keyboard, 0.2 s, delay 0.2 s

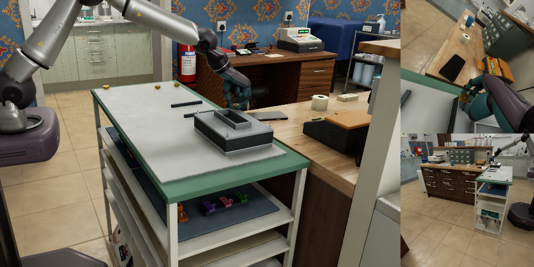R 121 355 1063, -2 100 1, 98 1 19, 10, tips 16 34 123, 27 64 126, 4 54 122, -10 41 57, -21 40 52. Base. Camera 1294, 1 40 92, 100 -2 0

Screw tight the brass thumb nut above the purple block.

> w1 k1 e20 x9 middle 0 1 1 ring 0 2 -1
